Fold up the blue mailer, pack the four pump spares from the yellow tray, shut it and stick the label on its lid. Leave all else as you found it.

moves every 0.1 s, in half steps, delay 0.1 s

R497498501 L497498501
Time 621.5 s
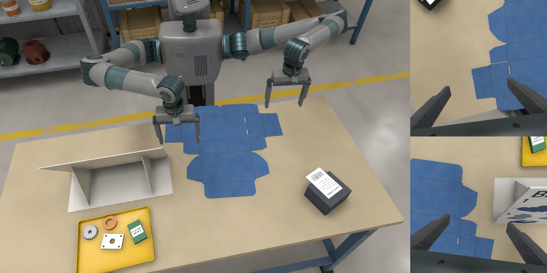C551 R465722422500600500400500496128e392666464 L571721466500600500400500496128e624667531

R497494501 L497494501
R499486502e503492497 L497486501e499488497
R498474504e503478499 L498472504e499474497
R498460504e503464499 L498460504e499460497
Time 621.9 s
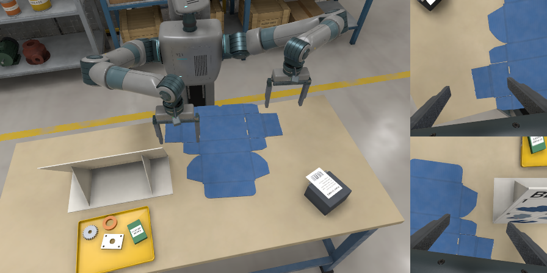C551 R465721422500600500400500496128e392666464 L571719466500600500400500496128e624666531

R497450503e503456499 L498448504e497454497
R497438501e504450500 L497438501e496448494
R497440501e505450498 L497440501e498448495
R499442502e505450498 L497442501e498446495
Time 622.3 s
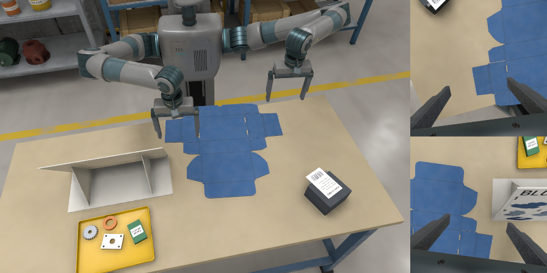C551 R465711422500600500400500496128e392658464 L571710466500600500400500496128e624659531

R498448504e503452497 L498446504e499448497
R498448504e503452499 L498446504e499448497
R497448503e503452499 L498448504e497450497
R497450501e503454499 L497450501e498452495
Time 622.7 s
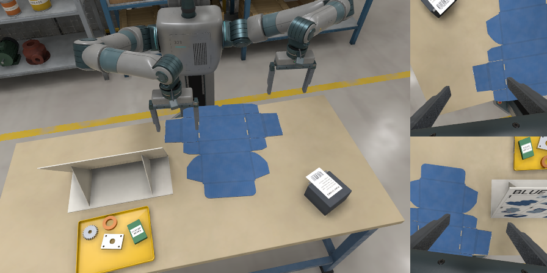C551 R465701422500600500400500496128e392646464 L571699466500600500400500496128e624647531

R497450501e503454497 L497450501e498452495
R497450501e503454497 L497448501e498450495
R497448503e503454497 L499448502e499450497
R498450504e503454497 L498448504e499450497
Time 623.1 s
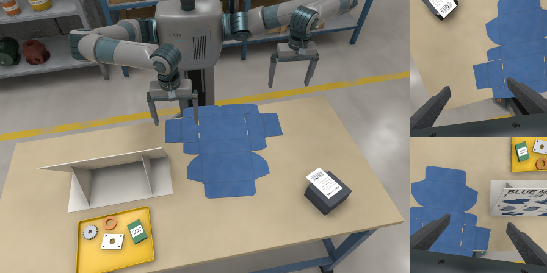C551 R465693422500600500400500496128e392639464 L571691466500600500400500496128e624640531

R498448504e503454497 L498448504e500450496
R498446504e503452497 L497446503e498448495
R497448501e503452497 L497448501e498448495
R497448501e503452499 L497448501e498448495
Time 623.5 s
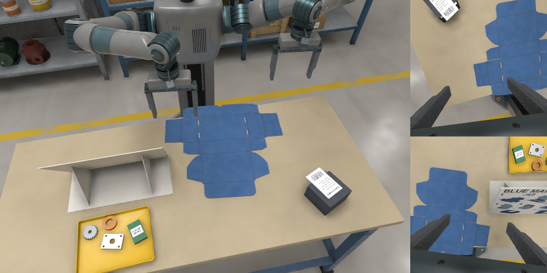C551 R465684422500600500400500496128e392630464 L571682466500600500400500496128e624631531

R497454501e502454496 L497452503e500452496
R497462503e502460496 L497462503e500456496
R497476503e502474496 L498476504e500470496
hold
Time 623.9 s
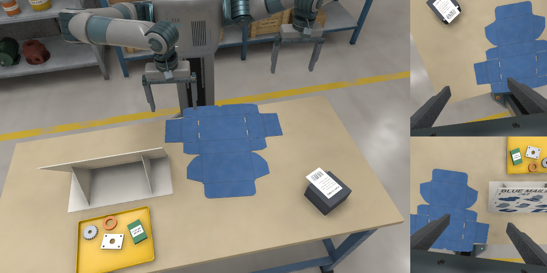C551 R465676422500600500400500496128e392622464 L571675466500600500400500496128e624622531

hold
R499498502
hold
hold
L497496503
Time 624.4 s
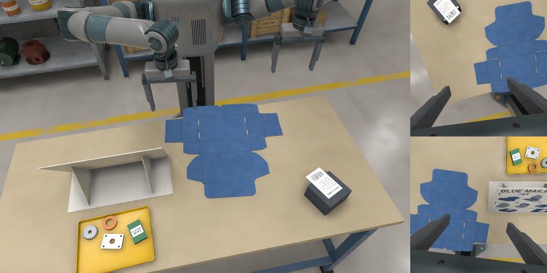C551 R465676422500600500400500496128e392620464 L571674466500600500400500496128e624621531

B498503502
B493513509
B486526519
B479537527
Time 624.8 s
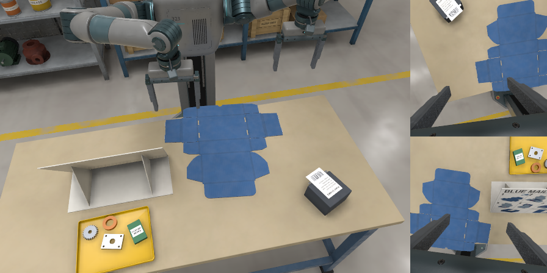C551 R470676423500600501400500494128e396620464 L575674469501600501400501494128e627620534

B474544532
B474546532
B477541529
B482530522
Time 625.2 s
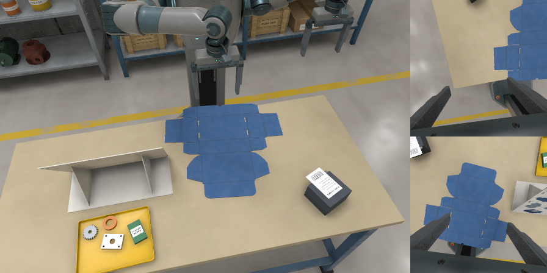C551 R506675438499600500401499485128e424620469 L606674493499600500401499485128e648621560

B490516513
hold
hold
hold
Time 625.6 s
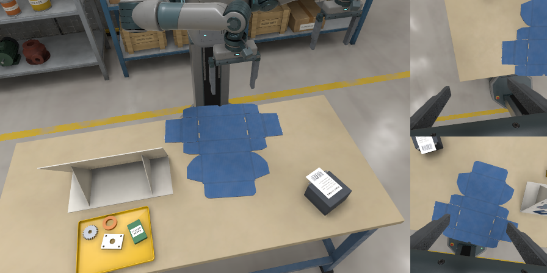C551 R515676442500600500402500482128e436620472 L613674500500600500402500482128e657620571

hold
hold
hold
hold
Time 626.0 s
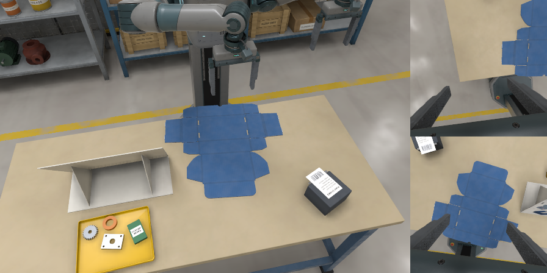C551 R516675442499600500402499481128e437620472 L614674501500600500402500482128e657621572

hold
hold
hold
hold
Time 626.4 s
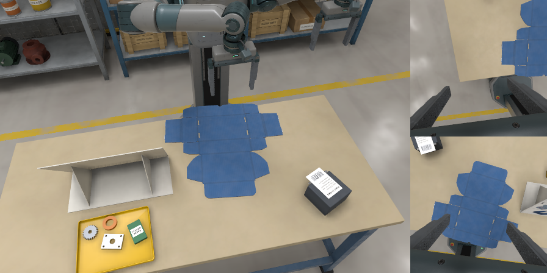C551 R515676441500600500402500482128e436620472 L613674500500600500402500482128e657620572

hold
R486512503500500500460 L489512495500500500460
R472532503500502500460 L477530483500502500460
R447562505500504500460 L460560465501504498460
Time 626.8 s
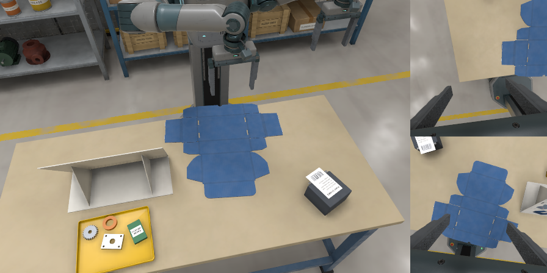C551 R514678442499600500402499482098e434621472 L613676499500600500402500482090e657621570

R429588507500504500460 L447586452499504497460
R416606509499504502460 L438606441499504497460e474500415
R413614511501506503460 L433616438499504497460
R412616513501506503460e419556501 L431618437498506499460
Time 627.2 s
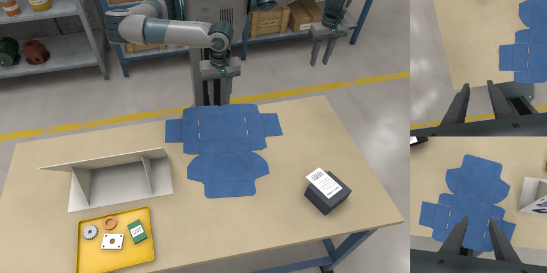C551 R502693443499600499401499484037e424628471 L604691490501600501401502484026e654621561

R409616513501506503463e420560503 L431620437498506499500
R409616513e422560507 L431620437498506499500
R409616513499504502500e423566510 L431620437498504499500
R410616511499506502500e428564513 L430618434497506498500
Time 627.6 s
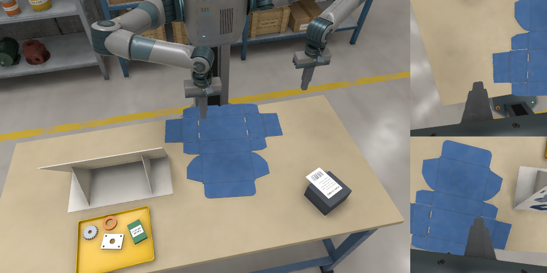C551 R484717445497600499401497488000e406641472 L590716477503600502401503488000e644625536

R410616511e430564517 L430618434
R410618511501506503500e433564519 L432618435497506498500
R409618513501506503500e439566521 L432620436498506499500
R406616514501506503500e439566525 L431618433498506499500
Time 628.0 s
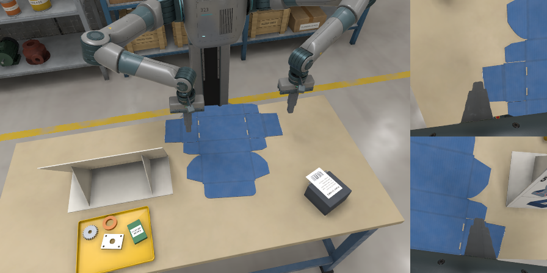C551 R470736446496600500400496491000e396649475 L580735467504600501400505491000e635631521

R409612513499506502500e439562530 L431618433
R430608510e458558521 L441612444497504498500e442598430
R454602509e481554507 L455606462e458600450
R482586505 L476590482
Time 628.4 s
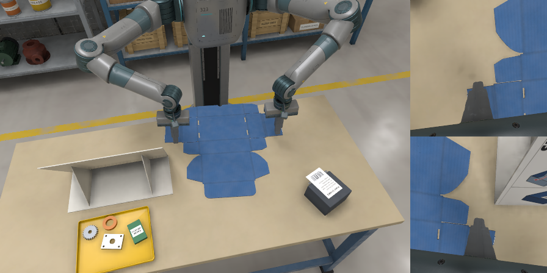C551 R455757448495600500400495494000e385660480 L568756456506600501400506494000e622645505

R501564503 L492570495
R508540503 L500546500
R505522503 L501526503
hold
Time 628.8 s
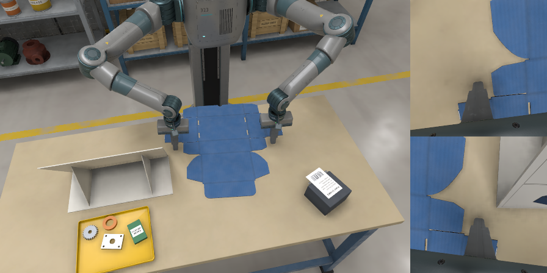C551 R454768448495600499400495494000e385667479 L566768454506600500400506494000e618657501

hold
R508508503 L494508501
R514506504 L487506501
R528502504 L476504501
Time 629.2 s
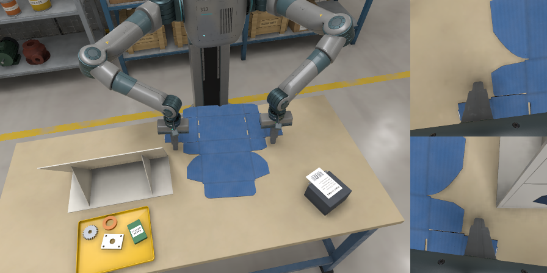C551 R454768448494600499400494494000e386668479 L566768454507600500400507494000e618657500

R542500505 L462502500
R543500506 L463502503
R533500504 L470500502
R521496504 L479496503
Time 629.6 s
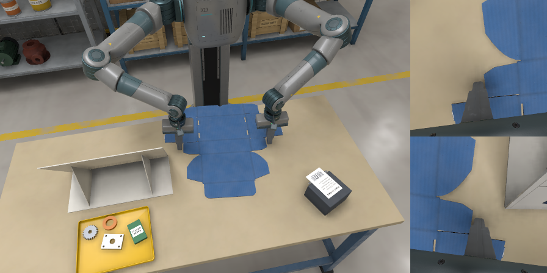C551 R460768449494600500400494494000e390668476 L561768454507600500400507495000e614657498

R512488503 L489490502
R510476504 L489476502
R514460504 L487462501e499478502
R521452504 L477452502e493470500
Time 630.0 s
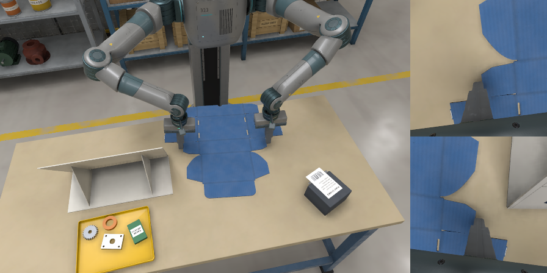C551 R461765449494600500400494494000e390666476 L560765454507600500400507494000e614655498

R527452503e514474492 L476454501
R511474502500500496500 L489474502500502507500
R490498501500500493500 L511500502
R476528501 L524530503500500507500
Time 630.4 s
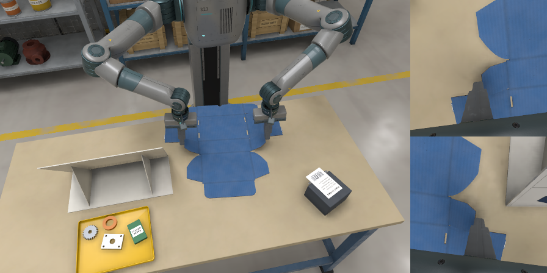C551 R462760449495600500400495494000e390663476 L559760454505600500400505495000e615651499

R476540501 L525540502
R487536501 L514536504
R498526503 L505526503
R503512502 L499512502
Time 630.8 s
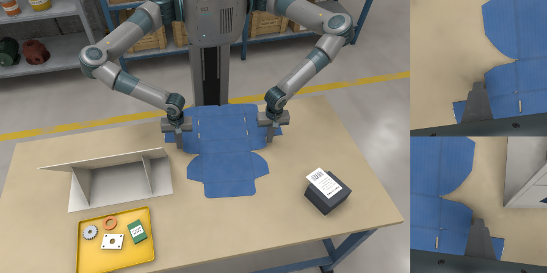C551 R459767449497600500400497494000e387667478 L562767454504600501400504495000e617656500

hold
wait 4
R501496503 L502498504
hold
hold
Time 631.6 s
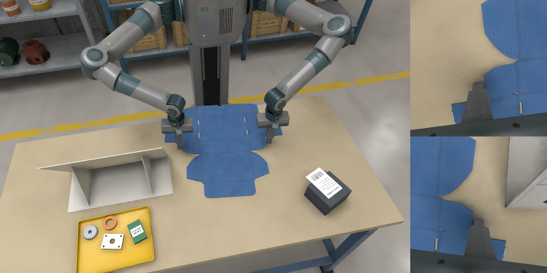C551 R459767449497600500400497494000e388668478 L561767454504600500400504495000e617657500

hold
R505500503 L494500501
R510500504 L489500502
R515494502 L482496503
R519484503 L479484503
